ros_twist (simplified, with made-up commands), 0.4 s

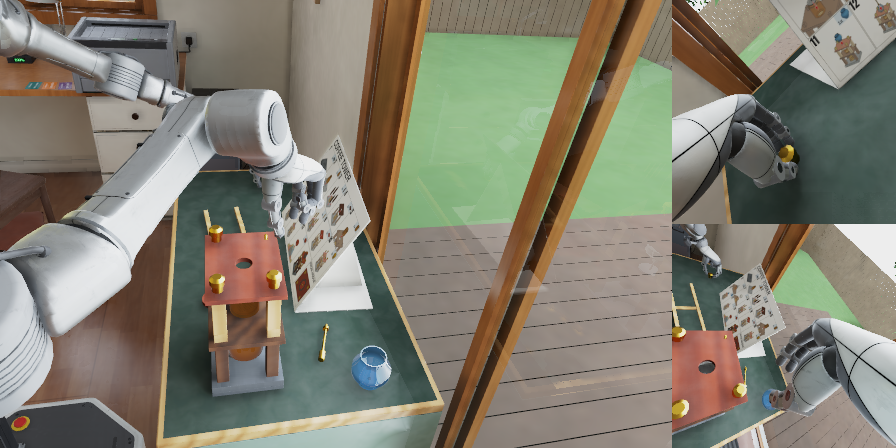R 625 -198 413, 0 0 -100, 70 71 0, 36, tips 14 25 134, 26 77 135, 6 77 135, -11 44 71. L 673 561 27, 1 0 -100, -97 23 -1, 22, tips 15 -30 134, 26 -68 136, 7 -69 136, -11 -44 71. Base. Camera 518 -844 866, 23 79 -57, 97 -21 9

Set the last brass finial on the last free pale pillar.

right_twist: {linear: {x: 0.000, y: 0.000, z: 0.000}, angular: {x: 0.00, y: 0.00, z: 0.00}}
right_gripper: {position: 0.036}
right_thumb: {thumb_x: 0.000, thumb_y: 0.000, thumb_z: 0.000}
right_index: {index_x: 0.000, index_y: 0.000, index_z: 0.000}
right_middle: {middle_x: 0.000, middle_y: 0.000, middle_z: 0.000}
right_ring: {ring_x: 0.000, ring_y: 0.000, ring_z: 0.000}
left_twist: {linear: {x: 0.000, y: 0.000, z: 0.000}, angular: {x: 0.00, y: 0.00, z: 0.00}}
left_gripper: {position: 0.005}
left_thumb: {thumb_x: 0.005, thumb_y: -0.040, thumb_z: -0.010}
left_index: {index_x: -0.004, index_y: 0.005, index_z: -0.005}
left_middle: {middle_x: 0.000, middle_y: 0.007, middle_z: -0.005}
left_ring: {ring_x: 0.000, ring_y: 0.000, ring_z: -0.007}
cmd_vel: {linear: {x: 0.000, y: 0.000}, angular: {z: 0.000}}
